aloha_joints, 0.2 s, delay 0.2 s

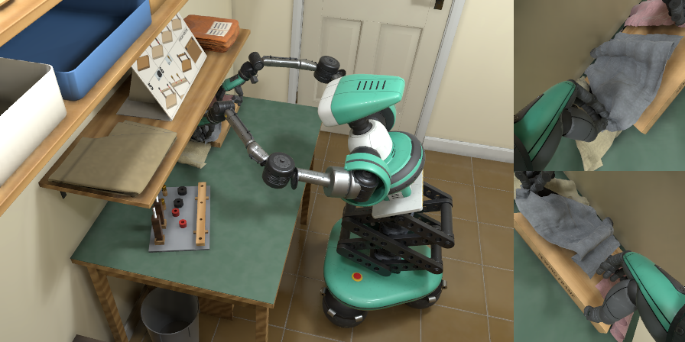R joints 132 46 -86 79 87 -66 14, 741 -201 72, 4 1 -100, 93 36 4, 61, tips 15 11 125, 21 86 126, 4 86 125, -12 88 122, -28 90 109. L joints 132 21 -88 64 81 -66 26, 773 42 72, 4 0 -100, -94 35 -4, 0, tips 16 -41 123, 22 -52 125, 4 -50 124, -12 -47 122, -28 -49 109. Torso joints 18. Base. Camera 196 1478 1286, 18 -72 -67, -97 -25 0
[2.312, 0.361, -1.531, 1.117, 1.418, -1.149, 0.451, 0.00, 0.016, -0.041, 0.123, 0.022, -0.052, 0.125, 0.004, -0.050, 0.124, -0.012, -0.047, 0.122, -0.028, -0.049, 0.109, 2.298, 0.805, -1.495, 1.387, 1.522, -1.157, 0.242, 0.63, 0.015, 0.011, 0.125, 0.021, 0.086, 0.126, 0.004, 0.086, 0.125, -0.012, 0.088, 0.122, -0.028, 0.090, 0.109, 0.018, 0.000, 0.000, 0.000]

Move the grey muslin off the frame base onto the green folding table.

[2.311, 0.361, -1.531, 1.117, 1.419, -1.150, 0.451, 0.00, 0.018, -0.057, 0.116, 0.020, -0.040, 0.120, 0.005, -0.047, 0.122, -0.012, -0.047, 0.122, -0.027, -0.049, 0.109, 2.285, 0.677, -1.500, 1.233, 1.480, -1.143, 0.271, 0.68, 0.015, 0.007, 0.125, 0.021, 0.087, 0.126, 0.004, 0.087, 0.125, -0.012, 0.087, 0.122, -0.028, 0.090, 0.109, 0.018, 0.000, 0.000, 0.000]
